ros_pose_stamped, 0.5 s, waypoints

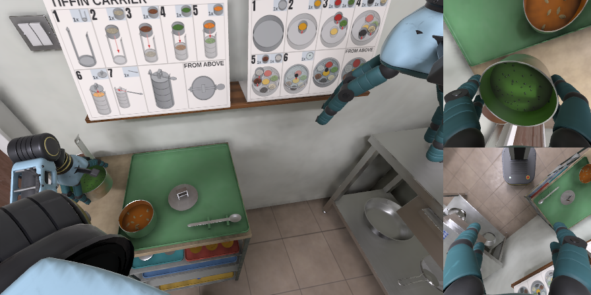R 410 -26 1306, 0 0 -100, 0 100 0, 112, tips 19 -66 131, 19 66 131, -19 66 131, -19 -66 131. L 212 590 938, 21 15 -97, -91 -34 -25, 107, tips 20 60 131, 19 -63 131, -19 -64 131, -19 61 131. Base. Head 31 47. Camera 120 44 1487, 58 36 -73, 52 -85 0
right_pose: {position: {x: 0.4105, y: -0.0265, z: 1.3065}, orientation: {x: 0.000, y: -1.000, z: 0.001, w: 0.001}}
right_gripper: {position: 0.1117}
right_thumb: {thumb_x: 0.0186, thumb_y: -0.0658, thumb_z: 0.1312}
right_index: {index_x: 0.0186, index_y: 0.0657, index_z: 0.1312}
right_middle: {middle_x: -0.0186, middle_y: 0.0657, middle_z: 0.1312}
right_ring: {ring_x: -0.0186, ring_y: -0.0657, ring_z: 0.1312}
left_pose: {position: {x: 0.2123, y: 0.5902, z: 0.9382}, orientation: {x: -0.818, y: 0.560, z: -0.046, w: 0.121}}
left_gripper: {position: 0.1069}
left_thumb: {thumb_x: 0.0196, thumb_y: 0.0602, thumb_z: 0.1314}
left_index: {index_x: 0.0186, index_y: -0.0629, index_z: 0.1310}
left_middle: {middle_x: -0.0186, middle_y: -0.0636, middle_z: 0.1307}
left_ring: {ring_x: -0.0186, ring_y: 0.0609, ring_z: 0.1315}
base: {forward: 0.0000, left: 0.0000, turn_left: 0.000}
head: {pan: 0.548, tilt: 0.818}

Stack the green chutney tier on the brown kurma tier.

right_pose: {position: {x: 0.4105, y: -0.0265, z: 1.3065}, orientation: {x: 0.000, y: -1.000, z: 0.000, w: 0.000}}
left_pose: {position: {x: 0.1432, y: 0.6791, z: 0.9441}, orientation: {x: -0.813, y: 0.568, z: -0.043, w: 0.122}}
left_gripper: {position: 0.0922}
left_thumb: {thumb_x: 0.0176, thumb_y: 0.0402, thumb_z: 0.1344}
left_index: {index_x: 0.0196, index_y: -0.0369, index_z: 0.1351}
left_middle: {middle_x: -0.0176, middle_y: -0.0366, middle_z: 0.1348}
left_ring: {ring_x: -0.0176, ring_y: 0.0309, ring_z: 0.1345}
base: {forward: 0.0001, left: 0.0000, turn_left: 0.000}
